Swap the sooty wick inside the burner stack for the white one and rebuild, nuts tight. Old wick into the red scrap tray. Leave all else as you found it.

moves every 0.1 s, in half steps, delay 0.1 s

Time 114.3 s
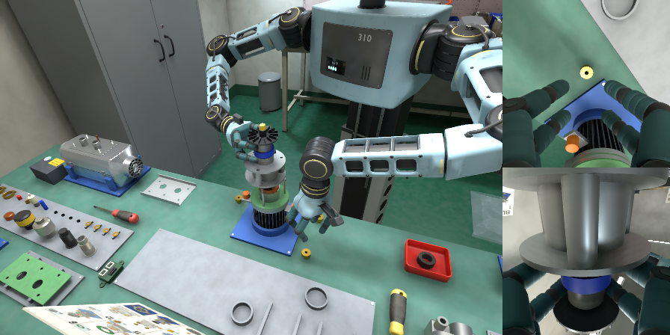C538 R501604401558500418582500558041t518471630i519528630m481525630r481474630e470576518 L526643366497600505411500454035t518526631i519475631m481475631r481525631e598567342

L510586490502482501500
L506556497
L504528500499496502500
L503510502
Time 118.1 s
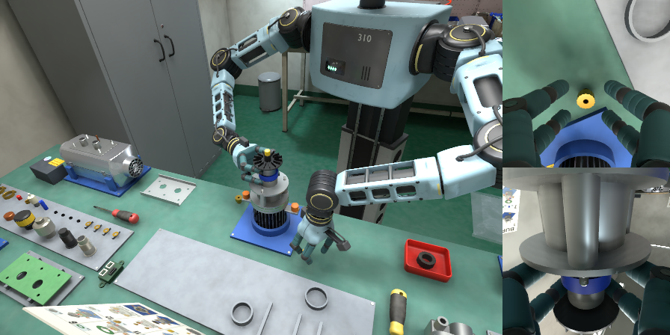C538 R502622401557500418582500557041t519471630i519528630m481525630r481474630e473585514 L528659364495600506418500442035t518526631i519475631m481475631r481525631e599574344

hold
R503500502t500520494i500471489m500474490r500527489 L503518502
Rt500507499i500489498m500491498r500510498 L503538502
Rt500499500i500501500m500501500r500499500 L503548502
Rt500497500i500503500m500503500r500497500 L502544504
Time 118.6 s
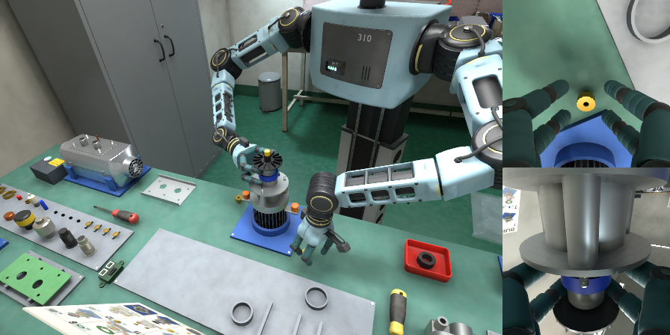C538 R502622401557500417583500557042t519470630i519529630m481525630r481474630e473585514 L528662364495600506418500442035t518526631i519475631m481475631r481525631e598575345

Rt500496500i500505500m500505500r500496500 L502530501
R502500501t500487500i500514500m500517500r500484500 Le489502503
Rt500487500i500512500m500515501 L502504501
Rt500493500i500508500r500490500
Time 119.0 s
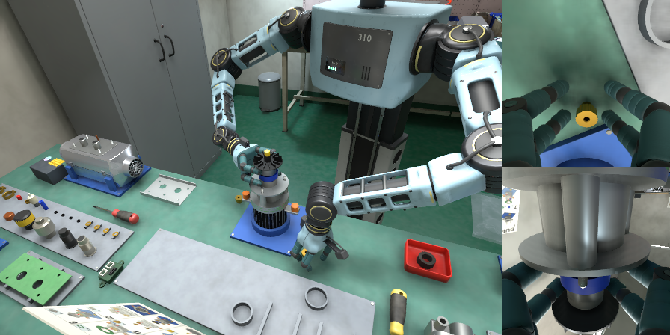C538 R502622401557500418582500557055t519464631i519535631m481532630r481467631e473585514 L528668364495600506418500442035t518526631i519475631m481475631r481525631e597578346

hold
hold
Lm500512501r500488501
Lm500522493r500478493
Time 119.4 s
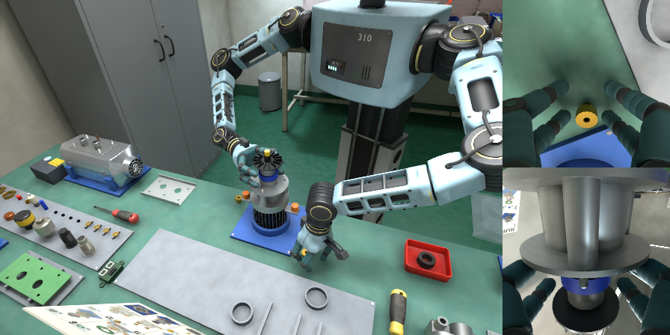C538 R502623401557500418582500557070t519456631i519543631m481543631r481457631e473585513 L528668364495600506418500442035t518526631i519475631m481475631r481525631e596577346

Lm500522492r500478492
Lm500522491r500478491
Lm500522491r500478491
hold
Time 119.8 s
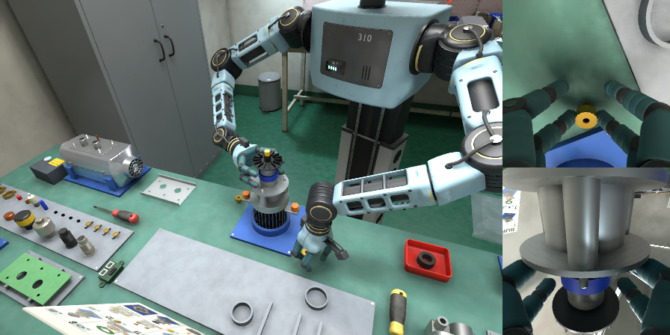C538 R502623401557501418582500557070t519456631i519543631m481543631r481457631e473585513 L528668364495600506418500442035t518526631i519475631m481483631r481517630e596577346

Lm500522490r500479490
hold
hold
R483498525 L501472503500502500500
R466498552 L496442502500506500500
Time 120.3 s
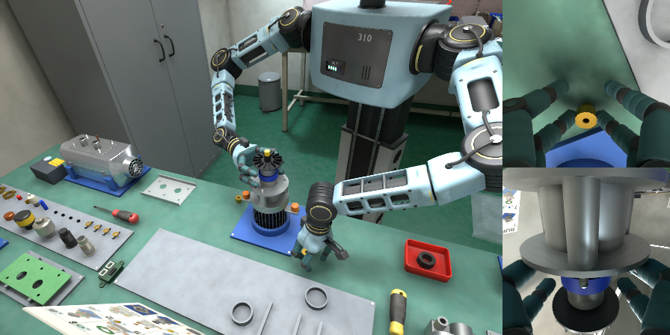C538 R502623401557501418582500557070t519456631i519543631m481543631r481457631e473585514 L528668364495600506418500442035t518526631i519475631m481483631r481517630e596577346

R447498576500498500500 L479410504500516500500
R440498588 L462392506500530500500
R437500591505498503500 L446380506500540500500
R437502586512498507500 L439376506501546498500
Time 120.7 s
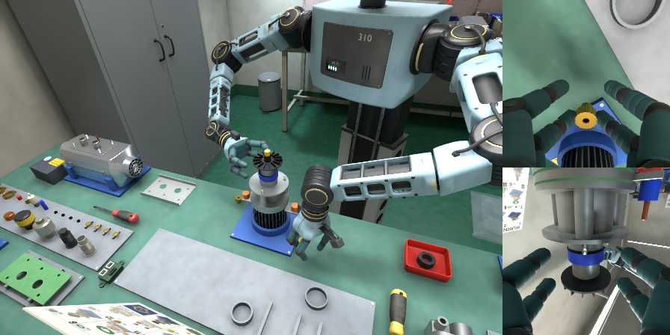C538 R494622413557501418582500557070t519456631i519543631m481543631r481457631e473581521 L524654365495600507413499451035t518526631i519475631m481483631r481517630e596572344

R453502566522498515500 L434376506501550498500
R470504545529498521500 L433378508500550500500
R482504527535498527500 L436384512500552500500
R489504519539500529500 L438392515500550500500
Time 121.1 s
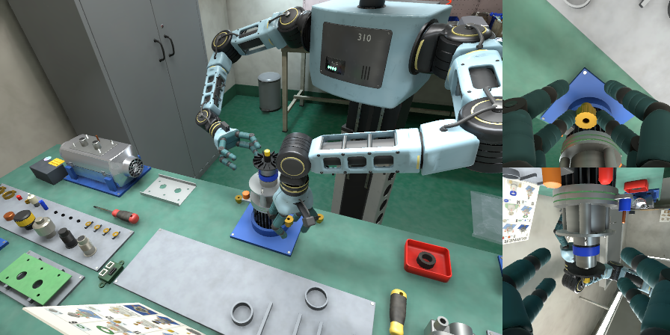C538 R486624423557516419582500557070t519456631i519543631m481543631r481457631e474574529 L513634366498600507403500477035t518526631i519475631m481483631r481517630e589565345

R490504517540500530500 L443410523500550500500
R491504516540500530500e497458510 L447432532500550500500
R489506515540500530500e495462504 L453458542500552500500
R489506515540500530500e494466499 L457478551499552502500
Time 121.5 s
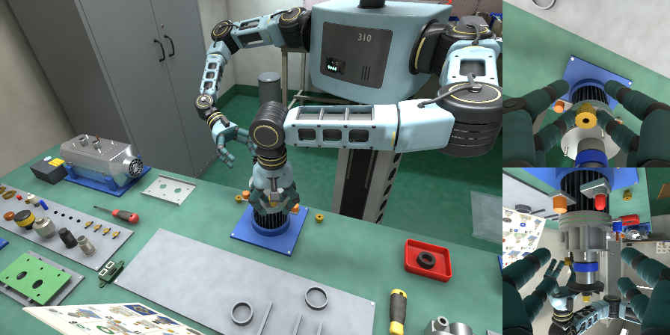C538 R484625426552542426582500558070t519456631i519543631m481543631r481457631e474567532 L503620370501600508400500506035t518526631i519475631m481483631r481517630e579559348

R490510513540500530500 L460494558501550503500
R489514512540500530500 L465502561501548503500
R489522507540500530500 L479506562500538500500
R488530505540500530500 L492506555500526500500
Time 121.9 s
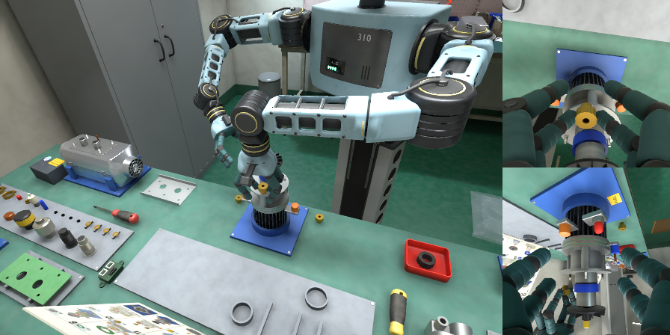C538 R482628429544566439582500558070t519456631i519543631m481543631r481457631e473562532 L496619379503600508406500533035t518526631i519475631m481483631r481517630e570558354

R487538502540500530500 L501504539500514500500
R487546499542500531500 L504502521
R486550497542500531500 L505500507501502503500
R486552497542500531500
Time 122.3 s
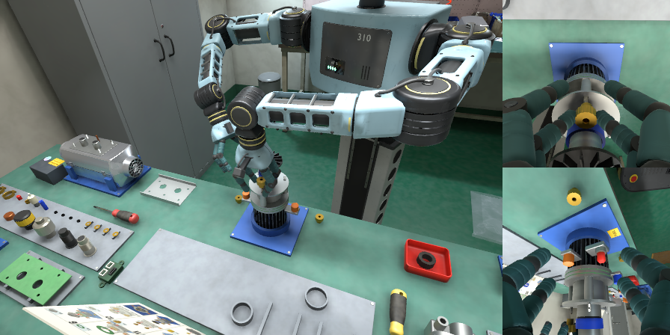C538 R479635430532584456581499558070t519456631i519543631m481543631r481457631e470560526 L496620385504600507409500541035t518526631i519475631m481483631r481517630e566559357

R486554497539500532500
R486554497539500532500e478494409
R486562497539500532500
R488568498539502529500
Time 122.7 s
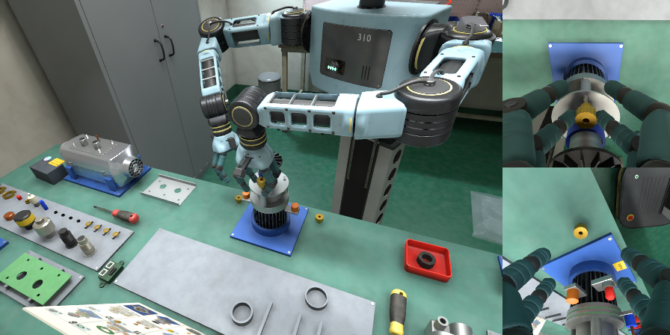C538 R476645430517596477581499558070t519456631i519543631m481543631r481457631e466560514 L496620385503600507409500542035t518526631i519475631m481483631r481517630e567559356

R492576498529500521500
R498576499519500515500
R502556501
hold
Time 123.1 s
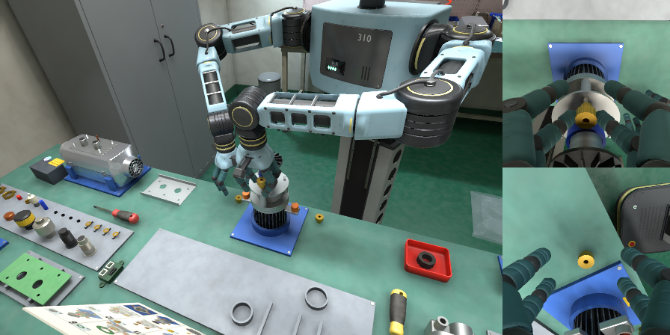C538 R474655429507599492582499558070t519456631i519543631m481543631r481457631e464562500 L496620385503600507409499542035t518526631i519475631m481483631r481517630e567559356

hold
hold
hold
hold
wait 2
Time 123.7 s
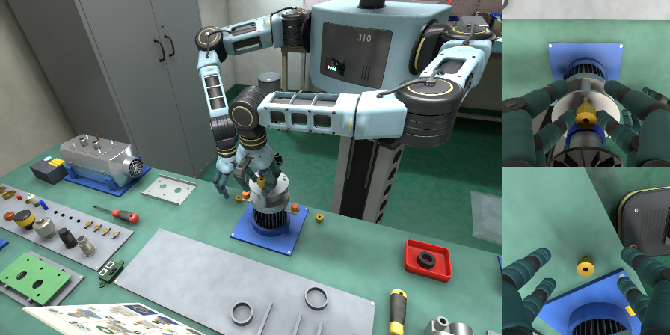C538 R474659430505600493582500558070t519456631i519543631m481543631r481457631e464563498 L496620385503600507409499541035t518526631i519475631m481483631r481517630e567559356

hold
L504500500
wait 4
L502500501501500498500
L502502501500500496500
L502506501501500494500
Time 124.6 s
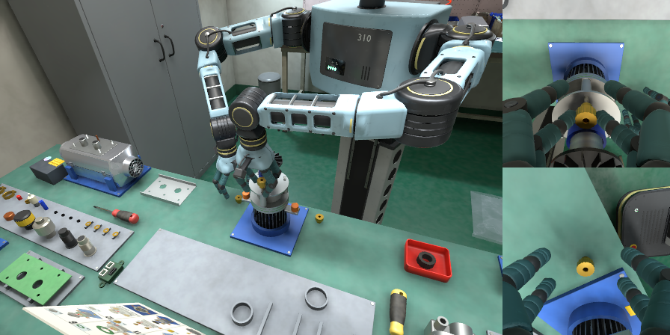C538 R474659430505600493582500558070t519456631i519543631m481543631r481457631e464563498 L496620385503600507409500542035t518526631i519475631m481483631r481517630e567559356

L502508501501500494500
L503510502
L504512500
L503514499
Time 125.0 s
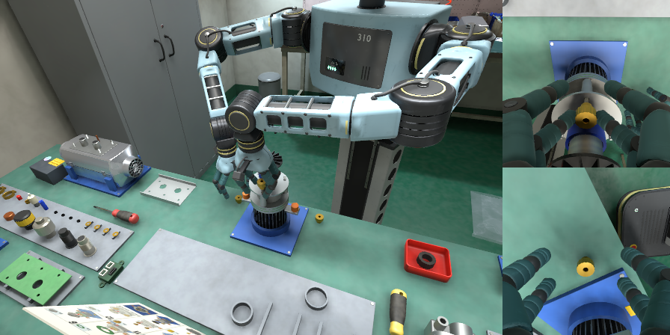C538 R474659430505600493582500558070t519456631i519543631m481543631r481457631e464563498 L496621386507599508409503542035t518526631i519475631m481483631r481517630e565560357

L503514499
L503512499
hold
hold
